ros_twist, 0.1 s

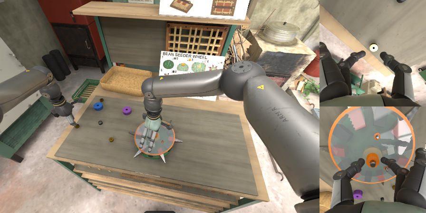R 526 29 85, -3 0 -100, -90 43 3, 39, tips 0 -29 145, 23 97 134, 0 27 147, -23 98 133. L 615 495 75, 0 1 -100, -83 -56 -1, 35, tips 0 27 145, 23 -103 129, 0 -25 147, -23 -99 133. Base. Head 0 48. Camera 135 3 734, 67 0 -75, 0 -100 0

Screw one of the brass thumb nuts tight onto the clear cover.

right_twist: {linear: {x: -0.002, y: -0.016, z: 0.071}, angular: {x: 0.00, y: 0.00, z: 0.00}}
right_gripper: {position: 0.039}
right_thumb: {thumb_x: 0.000, thumb_y: 0.000, thumb_z: 0.000}
right_index: {index_x: 0.000, index_y: 0.000, index_z: 0.000}
right_middle: {middle_x: 0.000, middle_y: 0.000, middle_z: 0.000}
right_ring: {ring_x: 0.000, ring_y: 0.000, ring_z: 0.000}
left_twist: {linear: {x: 0.000, y: 0.000, z: 0.000}, angular: {x: 0.00, y: 0.00, z: 0.00}}
left_gripper: {position: 0.035}
left_thumb: {thumb_x: 0.000, thumb_y: 0.000, thumb_z: 0.000}
left_index: {index_x: 0.000, index_y: 0.000, index_z: 0.000}
left_middle: {middle_x: 0.000, middle_y: 0.000, middle_z: 0.000}
left_ring: {ring_x: 0.000, ring_y: 0.000, ring_z: 0.000}
cmd_vel: {linear: {x: 0.000, y: 0.000}, angular: {z: 0.00}}
head: {pan: 0.00, tilt: 0.00}
